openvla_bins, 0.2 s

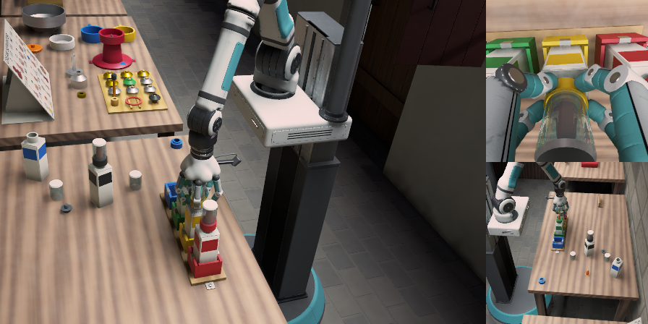R -124 101 1451, -11 82 56, -60 40 -70, 37, tips 0 -28 146, 26 -9 145, 16 20 146, -16 20 146, -26 -9 146. Base. Camera 1093, 11 -82 -56

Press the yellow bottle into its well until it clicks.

128 126 126 128 129 129 61 128 123 130 134 126 130 131 133 130 124 132 130 123 126 130 128 128 128
